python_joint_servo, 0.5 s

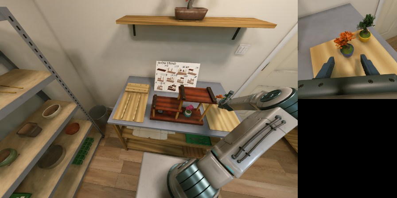R joints 52 51 24 98 -2 -13 -23, 665 -355 75, 73 -25 -64, -32 -95 0, 64. Torso joints 529. Base. Camera 2 162 721, 68 10 -73, 15 -99 0
arm.servo_j([0.901, 0.886, 0.426, 1.709, -0.029, -0.234, -0.406])
arm.gripper.move(0.064)
torso.move(0.529)
base.move(0.000, 0.000, 0.000)

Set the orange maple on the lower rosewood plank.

arm.servo_j([0.818, 1.043, 0.381, 1.489, -0.021, -0.185, -0.412])
base.move(0.000, 0.000, 0.001)
